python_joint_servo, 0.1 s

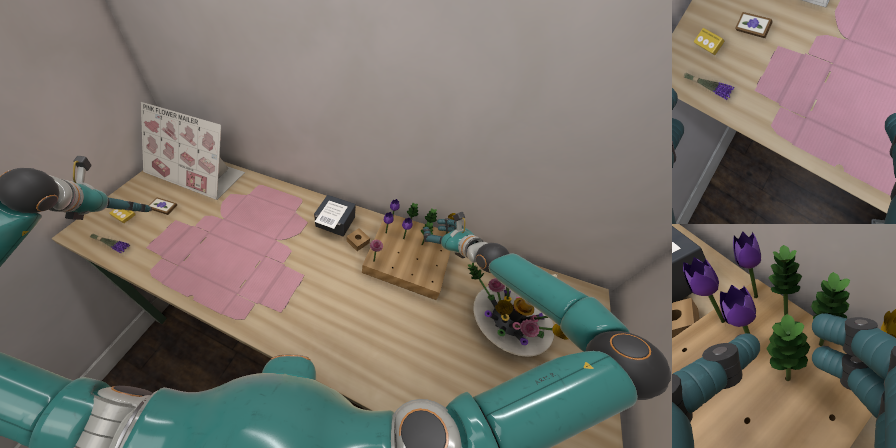R joints 90 93 -92 101 102 -7 87, 622 -349 169, 78 38 -50, 44 -90 0, 33, tips 0 -24 144, 12 26 146, -12 26 146. L joints 30 104 21 111 -95 92 -61, 457 465 386, 60 23 -77, 8 -97 -23, 126, tips 0 75 145, 12 -74 147, -12 -74 147. Torso joints 455. Base. Camera 6 -117 898, 64 7 -76, 9 -100 -2
right.servo_j([1.572, 1.625, -1.614, 1.766, 1.775, -0.122, 1.510])
right.gripper.move(0.033)
right.move_thumb(0.000, -0.024, 0.144)
right.move_index(0.012, 0.026, 0.146)
right.move_middle(-0.012, 0.026, 0.146)
left.servo_j([0.523, 1.818, 0.371, 1.933, -1.663, 1.602, -1.072])
left.gripper.move(0.126)
left.move_thumb(0.000, 0.075, 0.145)
left.move_index(0.012, -0.074, 0.147)
left.move_middle(-0.012, -0.074, 0.147)
torso.move(0.455)
base.move(0.000, 0.000, 0.000)

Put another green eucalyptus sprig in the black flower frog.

right.servo_j([1.566, 1.573, -1.645, 1.724, 1.730, -0.084, 1.550])
right.gripper.move(0.040)
right.move_thumb(0.000, -0.030, 0.146)
right.move_index(0.012, 0.028, 0.147)
right.move_middle(-0.012, 0.028, 0.147)
